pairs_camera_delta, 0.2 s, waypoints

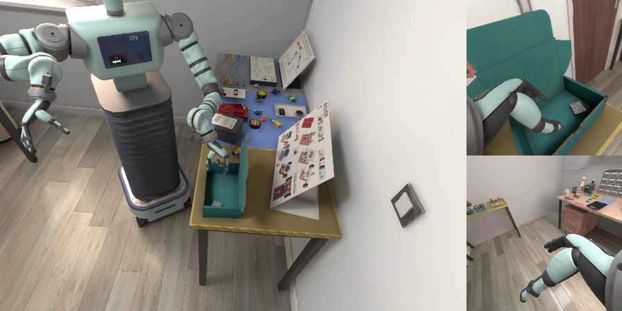R -520 -43 730, 49 85 21, -81 53 -26, 81, tips 13 -10 103, 18 89 104, 3 90 105. L -62 57 980, -18 92 34, -97 -23 9, 31, tips 13 -9 105, 13 -69 106, 5 -36 62. Base. Camera 1691, 9 -66 -74

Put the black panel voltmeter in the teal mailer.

R: position x=+1 y=+0 z=+0 rotation rx=-0.1 ry=+0.0 rz=+0.0 | L: position x=+2 y=-45 z=+29 rotation rx=+0.7 ry=-5.2 rz=-5.8 grip=+1 thumb thumb_x=+0 thumb_y=+0 thumb_z=+0 index index_x=+0 index_y=+0 index_z=+0 middle middle_x=+0 middle_y=+0 middle_z=-1 | base forward=+0 left=+0 turn_left=+0.0
